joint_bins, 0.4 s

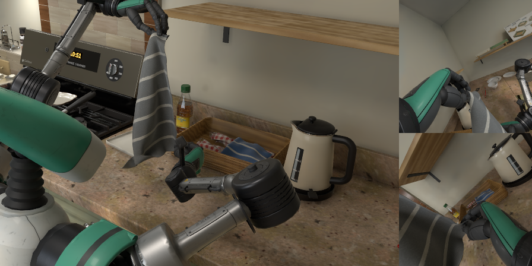R joints 135 36 -131 120 -6 -46 -147, 577 28 1090, 40 91 -10, 91 -41 -1, 0, tips 15 47 121, 21 56 126, 4 56 124, -13 51 122, -28 53 109. L joints 129 12 -34 14 115 -96 -39, 565 95 1404, -4 -69 -72, -22 71 -67, 0, tips 14 -46 121, 22 -58 125, 4 -55 123, -13 -53 122, -27 -55 110. Torso joints 202. Base. Camera -314 -604 1638, 77 48 -42, 55 -84 4

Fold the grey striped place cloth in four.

137 138 124 127 123 157 124 0 128 128 128 128 128 128 128 128 128 128 128 128 128 128 128 105 148 130 187 127 145 157 0 128 128 128 128 128 128 128 128 128 128 128 128 128 128 128 128 128 128 128
